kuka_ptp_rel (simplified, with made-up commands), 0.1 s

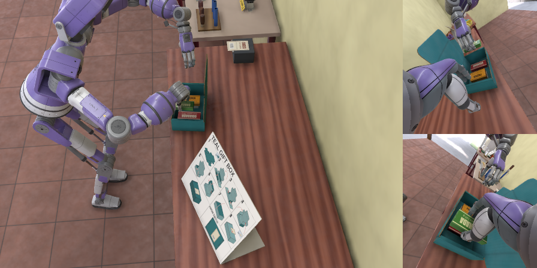R joints 91 39 -65 89 97 -70 -45, 518 -76 926, 0 2 -100, 5 100 2, 40, tips 15 17 125, 21 72 126, 5 72 125, -13 71 121. L joints 104 58 -82 91 114 -59 -49, 523 191 949, -1 -7 -100, -28 96 -7, 69, tips 15 -5 124, 21 -89 125, 4 -89 125, -12 -89 122. Torso joints 427. Base. Camera 692 -1403 2399, -4 62 -79, 100 4 -2

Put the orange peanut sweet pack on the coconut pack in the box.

R: PTP_REL {A1 -0.54, A2 -2.22, A3 -0.33, A4 -2.90, A5 -0.57, A6 0.52, A7 -1.63}
R: GRIP(25.0)
L: PTP_REL {A1 0.04, A2 0.00, A3 -0.02, A4 0.11, A5 -0.08, A6 0.03, A7 0.14}
